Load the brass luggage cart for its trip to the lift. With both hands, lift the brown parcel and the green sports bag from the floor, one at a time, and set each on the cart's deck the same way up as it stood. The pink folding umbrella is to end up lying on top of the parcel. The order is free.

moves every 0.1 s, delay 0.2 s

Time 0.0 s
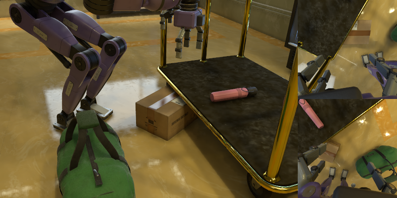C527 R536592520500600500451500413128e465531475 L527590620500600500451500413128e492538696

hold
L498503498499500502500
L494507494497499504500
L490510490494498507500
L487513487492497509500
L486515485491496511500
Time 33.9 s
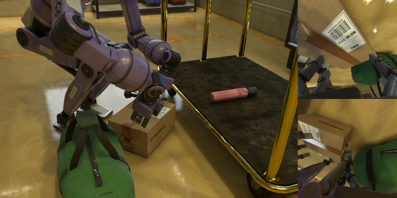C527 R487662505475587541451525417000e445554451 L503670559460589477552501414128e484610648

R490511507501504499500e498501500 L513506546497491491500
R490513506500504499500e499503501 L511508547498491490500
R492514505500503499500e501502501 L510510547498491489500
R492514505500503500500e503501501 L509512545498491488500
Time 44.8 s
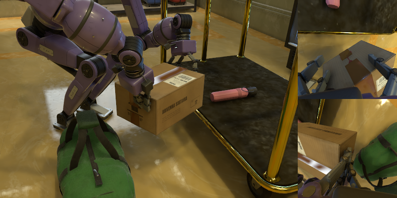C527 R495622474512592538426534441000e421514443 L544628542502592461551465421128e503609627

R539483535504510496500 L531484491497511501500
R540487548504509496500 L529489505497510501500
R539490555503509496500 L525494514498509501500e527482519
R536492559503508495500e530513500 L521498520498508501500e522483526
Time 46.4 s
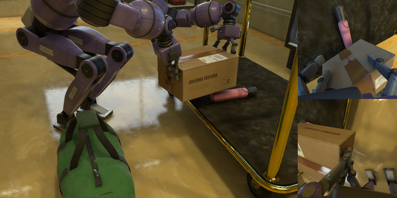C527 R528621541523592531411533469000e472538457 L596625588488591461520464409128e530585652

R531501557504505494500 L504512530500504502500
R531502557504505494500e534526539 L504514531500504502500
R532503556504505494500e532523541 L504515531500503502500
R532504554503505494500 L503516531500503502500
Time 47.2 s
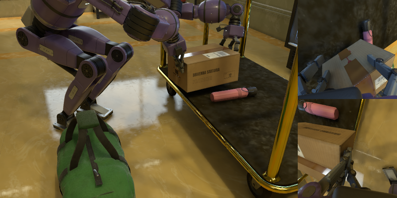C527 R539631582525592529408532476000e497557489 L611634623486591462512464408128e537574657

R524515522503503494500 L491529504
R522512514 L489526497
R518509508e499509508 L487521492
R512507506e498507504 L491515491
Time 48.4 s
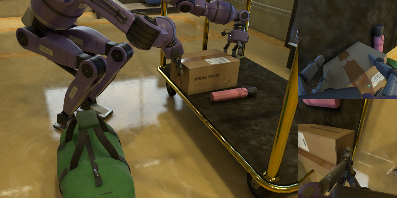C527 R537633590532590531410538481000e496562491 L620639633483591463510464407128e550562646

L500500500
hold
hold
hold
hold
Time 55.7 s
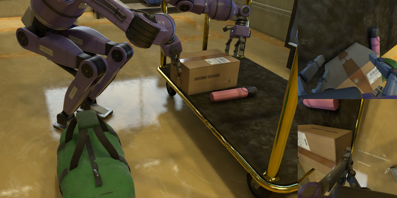C527 R534633587527592529408534480000e495561488 L624635632489592463507464407128e547565650

R477511475496501509500 L517495471499502482464
R476511474496501509500 L516496468500502482500
R477510474497501508500 L516497467500502482500
R476509475498501508500 L515499464499502481500
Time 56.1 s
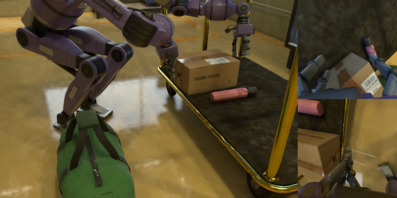C527 R525638576516596523404521479000e491559482 L631631620511593464495464407128e540573653

R475508475498502509500 L513500462499502481500
R475507475498502509500e489494485 L511500458500501482500
R475506476499501508500e488493484 L509500455501500482500
R475505476499501508500e485495483 L504502452502499483500
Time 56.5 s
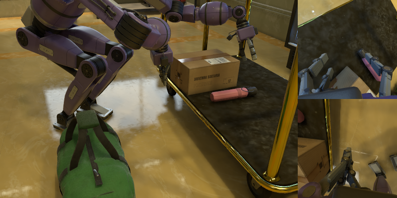C527 R514642565504598519402508481000e486558475 L638631604535586463482468407093e535581650

R473505476499502508500e483496483 L497504449502497486500
R473504476500502508500e483493483 L486505450503495491500
R473502477501502508500 L475505455504492497500
R473501477501503508500 L465506466505489503500
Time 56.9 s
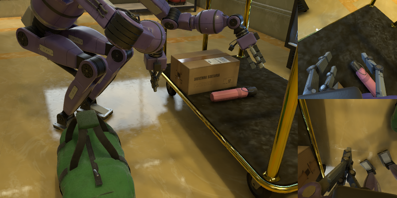C527 R503644554493598518401496483000e478555467 L638632583554578468478476405092e530590642

R473501477501503508500 L458507476505488508500
R472500477501502508500 L456508485504487512500
R472499478502503508500 L457509491504487513500
R473498479502503508500 L459509496505488513500
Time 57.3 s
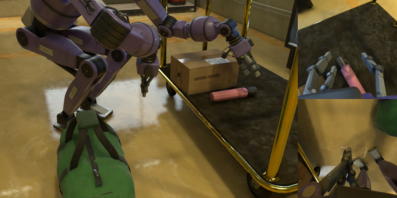C527 R491644544483596521402485487000e468552459 L622634569553583482496481402092e524597632

R474497480502503508500e480487486 L462510499505489513500
R477497483502502506500 L467511500504490512500
R481497486502502505500 L473512501503492510500
R483498489502502505500 L481514502503493508500
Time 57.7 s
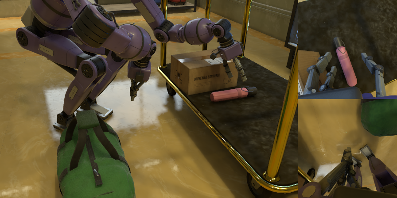C527 R479643535473593525404474491000e458547453 L605638567539592496517488402092e521600626

R488498491502502504500 L488516502503495505500
R493499495 L495510501502498503500
L498503501
hold
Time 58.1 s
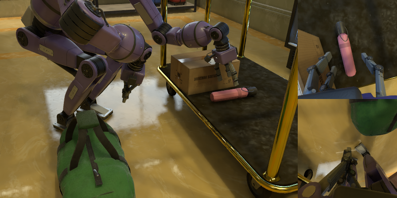C527 R473642530468590528405469493000e453545450 L597644567531595502526494404092e519601623

L500500500500500500500
hold
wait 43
L503509501
L507519502
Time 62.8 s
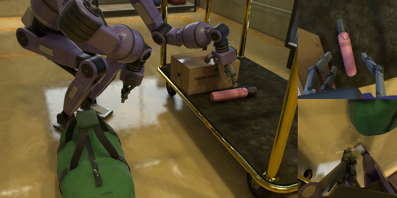C527 R472642530468590528405469493000e453545450 L597644567530595503527494404092e519601623

L510525502500499500500
L511526501
L509525501
L507522501500500499500
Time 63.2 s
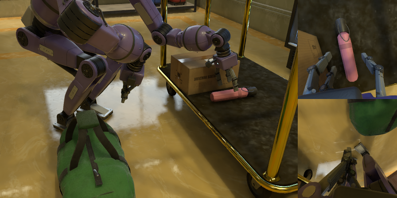C527 R472642530468590528405469493000e453545450 L601652568530595503528495404092e519601621

L505516501
L504511501
L502506500
hold
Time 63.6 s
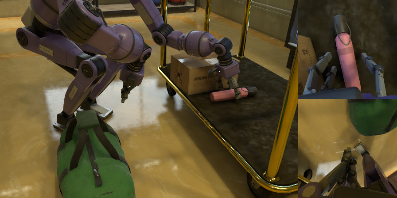C527 R472642530468590528405469493000e453545450 L604661568530595503528495404092e520601620

hold
L500499500500500500460
L500500500500500500460
L500500500500500500460
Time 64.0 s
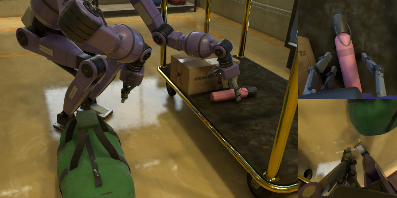C527 R472642530468590528405469493000e453545450 L604662568530595503528495404092e520601619

L500500500500500500460
L500500500500500500460
L501501499499500500474
hold
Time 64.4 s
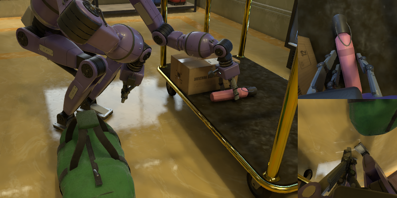C527 R472642530468590528405469493000e453545450 L604661569530595504527495404050e520601619

L500502500
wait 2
L500501500
L500494500
L500486500499500499500
L500481500499500499500
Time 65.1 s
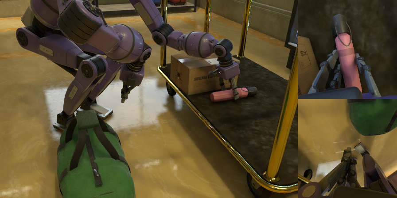C527 R472642530468590528405469493000e453545450 L604661569530595503528494404050e520601620

L499481500
L500488501
L500495500
hold
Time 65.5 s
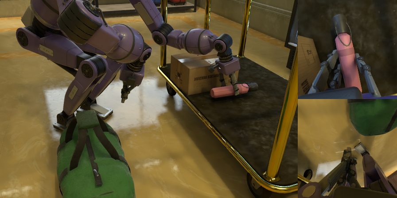C527 R472642530468590528405469493000e453545450 L604654569531595502527493404050e520601621

hold
hold
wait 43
L499489501498501499500
L498478501497502498500
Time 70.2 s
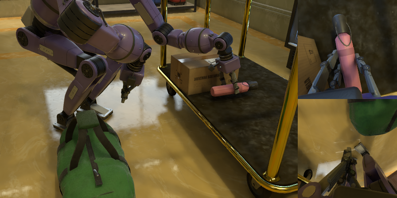C527 R472642530468590528405469493000e453545450 L604654569531595502527493404050e520601621

R500499500 L496467502495502497500e499500516
L494460503492502497500
L492454506490503496500
L489451507488504495500
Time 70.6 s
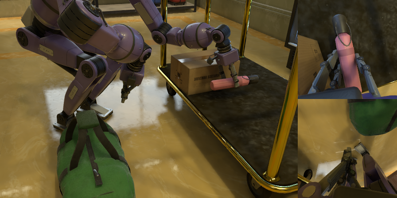C527 R472642530468590528405469493000e453545450 L602641569535594493524484404050e518601628

L486452509486504494500
L482456512485505494500
L476464517486506494500
L471473523488506494500
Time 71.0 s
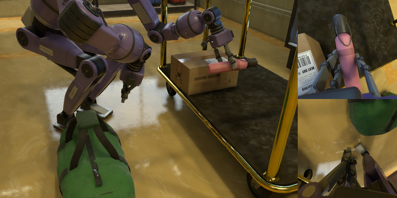C527 R472642530468590528405469493000e453545450 L595620573542587472515463408050e511603639

L468487531494505497500
L468499537502504500500
L472503541509503502500
L476502543514502505500
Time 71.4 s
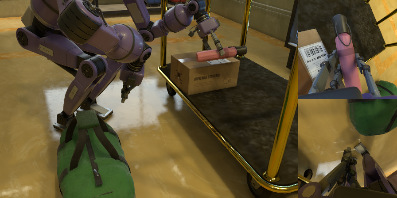C527 R472642530468590528405469493000e453545450 L582613586543582462506455411050e496605654

L481501542516501506500
L486501539517501506500
L489505535516501505500
L492509529514500505500
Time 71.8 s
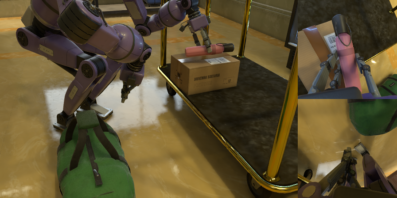C527 R472642530468590528405469493000e453545450 L573614604536591480506477403050e496599666

L494516522510500504500
L496520515507500502500
L498518508504500501500
L499514503502501501534
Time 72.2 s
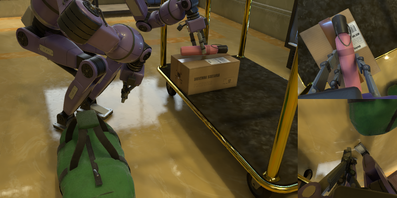C527 R472642530468590528405469493000e453545450 L570621614531595495507493400050e495596671

L500507501
L500503500500500500500
hold
hold
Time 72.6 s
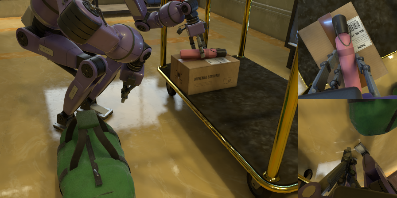C527 R472642530468590528405469493000e453545450 L570624615530595497506495400050e495596671

hold
L499501501
hold
hold
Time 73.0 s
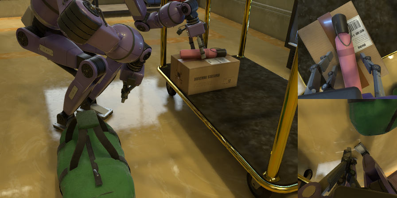C527 R472642530468590528405469493000e453545450 L570625615530595497506495400084e494596672

hold
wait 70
R493500495500501502500 L498489500499501499500
R486500491500502504500 L497477499499503498500
R478498487501504507500 L500468493497506496500e510491507
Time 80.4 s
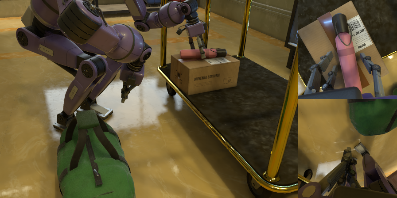C527 R471642529467590528406468494000e452545450 L569623615531595496505494400084e494596672

R474497484501505508500 L505464485495509494500e517482514
R470495482502506509500 L511469477493512492500e517484510
R468492482503507509500 L515478470492513491500
R468490482503508509500 L517487465492513490500
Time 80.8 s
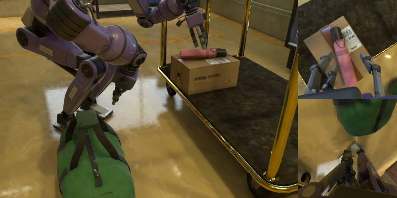C527 R460641522459585533410457500000e443541446 L571609609538591485492487401084e500590676

R469489482504509509500 L515495462491513490500
R470487483505509508500 L511501459491513490500
R471486483505510507500 L506505457492514489500
R472485483505510506500 L499508455492514490500
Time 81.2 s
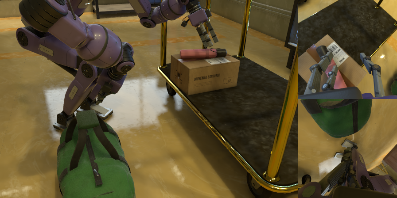C527 R446636514454578544416446509000e429532443 L578605592546582466470478407084e502592672

R474484483506510505500 L493510453492514490500
R476484484506511503500 L486512452493514490500
R478484484506512502500 L480514452493514491500
R480484484506511502500 L474515453494514492500
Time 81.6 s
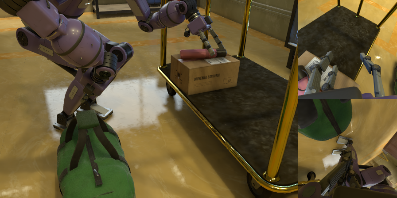C527 R435629507458570557422439517000e414521444 L575609572548570448447475419084e499597667

R483485483506511501500 L470515455495514493500
R500500500500500500500 L500500500500500500500
hold
hold
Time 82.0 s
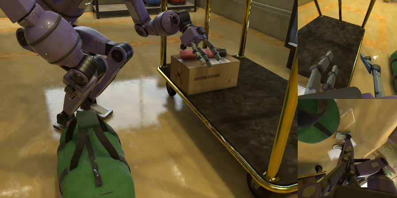C527 R429624502464566566425438522000e406514445 L569613559546564439436476427084e495600664

R500500499 L499501500
R500500500
hold
hold
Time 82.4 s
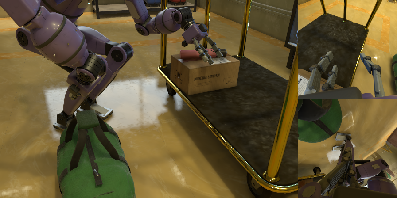C527 R430625503462567564425438521000e407515445 L570612561546565440437476426084e496600664

hold
hold
R500500500 L500500500
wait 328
R506494500501500501500 L494501494500504499500
R511487499503501502500 L487502488500508498500
R512479493504504501500 L480503483500511496500
R510474486504506499500 L473503478499514495500
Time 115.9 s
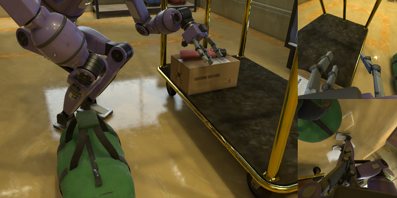C527 R432623503462566565426437521000e408515445 L568613560545564438434476428084e497599665

R506475478503509496500 L467504474499516495500
R503479471501511494540 L463506472499517495478
R499485468500512492540 L461507471499518494500
R497490467500512492540 L459508471499518494500
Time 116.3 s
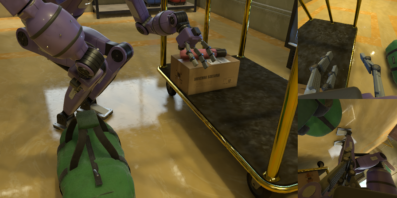C527 R436613496472564572426438526000e400505448 L556615549535561429419482445084e497599665

R495494467499511492540 L456508471499518494500
R495497467498510492540 L455509471498518494500
R495500468497510492540 L455509472498517495500
R495503468496511491538e490495506 L454510473499517495500
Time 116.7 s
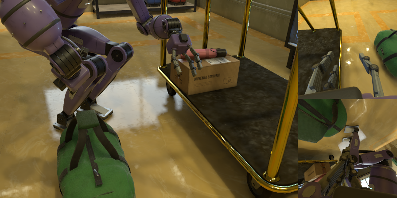C527 R434608481493567574424448540015e393497453 L537618536520557421406490469063e498600663

R494506467496511491500e490498505 L453510473499517495500
R495508468496510492500 L453510474498516495500
R495510468495510493500 L453510475498516495500
R495512468494510492500 L452511476498516494500
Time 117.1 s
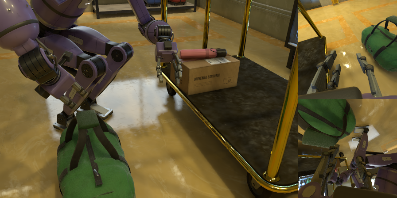C527 R432610467514570570426461554063e390496454 L517623524504555416400498494062e500602657

R496514469494511492500 L452511477498516494500
R497516470494511493500 L451511478498516495500
R497518470494510493500 L451511479498516495500
R497519470493510493500 L451511479498516495500
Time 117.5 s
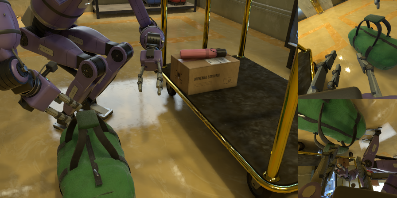C527 R431616453533573560432474568063e391499453 L496627513489552415402507518062e502605648

R498521471493511494500 L452511481498516495500
R499522474494510495500 L454511483498515495500e502505474
R500521478494509496500 L459510486498513496500e499505476
R500519481494508497500 L464508488499511496500
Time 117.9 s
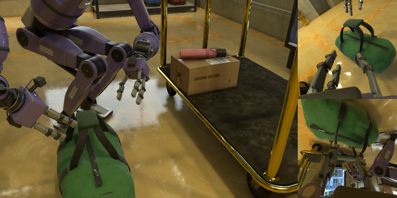C527 R429624439549573547442487580063e396506449 L474632504473551418410516540062e503608636

R500516485495507497500 L472507491499509497500
R501513489497505498500 L479505494499507498500
R501507494 L489503497
R501502498499501500500 L497501499500501500500
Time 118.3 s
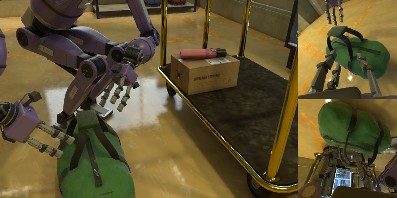C527 R430632432557573536450496587063e400512447 L460636499463551422418522553062e503609628

hold
L500500500
R501501501 L499500499
R505506503 L496504493
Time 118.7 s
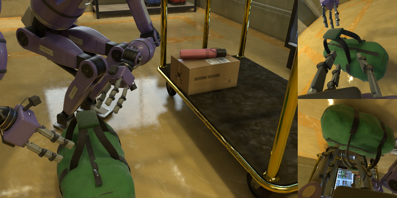C527 R430633431558574534452497587063e400512447 L458636499462551423419523555062e503609628

R500500500 L500500500
hold
hold
hold
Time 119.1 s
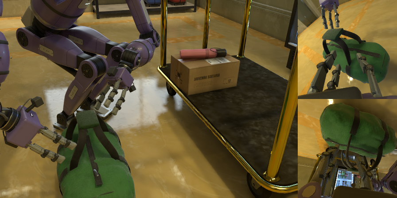C527 R430633431558574534452498587063e400512447 L458637498462551423419523554062e503609628

hold
hold
R501499502498502503500 L499501498
R502497504496504506500 L498503496
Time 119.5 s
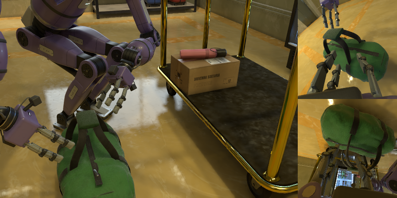C527 R430633431558574534451498587063e400512447 L457636498462551423419523555062e503609628

R504497507495506508500 L497504493
R506501507495508507500 L495506490
R511510506499509502500 L493510485500500501500
R515520506503508497500 L491512481
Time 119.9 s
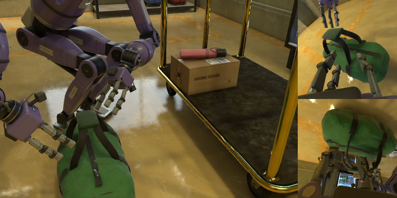C527 R431633433553581526458499591063e395504450 L456638496462551423419522554062e501610624

R515525505505501494500 L491512481500500501500
R500500500500500500500 L500500500500500500500
hold
hold
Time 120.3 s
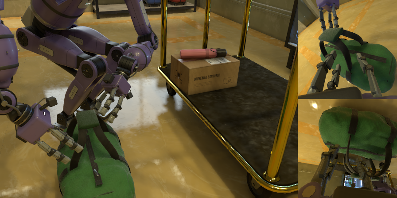C527 R437640435558578525464496593063e399510448 L453643489461550423419521555062e500610619

hold
hold
hold
R502503501501497499500 L499502498
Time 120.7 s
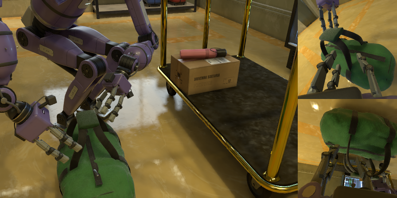C527 R435637435556580522466498594063e398508448 L454641491461550423419522555062e500610620

R504506502502494499500 L498503496
R505508502502492498500 L497504494
R506509503502491498500 L496504493
R507511504502491498500 L495505492
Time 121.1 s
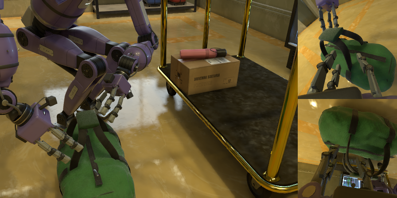C527 R436639435555579527460497592063e400512447 L454642490461550423419522555062e499611619

R507510503502493498500 L495504492
R506509503501495499500 L496505493
R506508502500497500500 L497504494
R504505501500498500500
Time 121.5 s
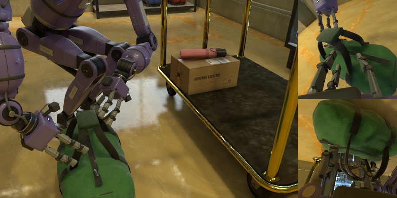C527 R439643436554576536449496586063e405518445 L452644486461550423419522555062e497611615

L500500499
hold
R500500500500501500460 L500500500500500500460
R500500500500501500460 L500500500500500500460
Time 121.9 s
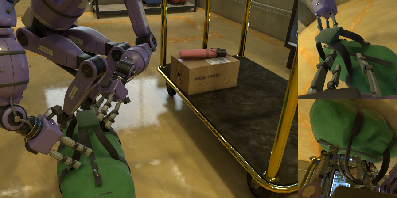C527 R440645437553576537447495585063e406519445 L451645485461550423419522555062e497611614

R500500500500500500460 L500500500500500500460
R500500500500500500460
R500500500500500500460
R500500500500500500475 L500500500500500500460
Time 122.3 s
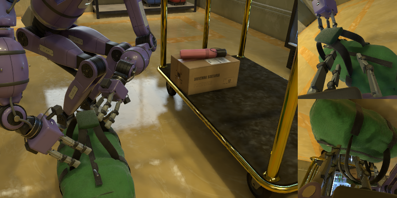C527 R440645437553576537447495585034e406519445 L451645485461550423419522555059e497611614

L498501501500500500462
hold
hold
hold
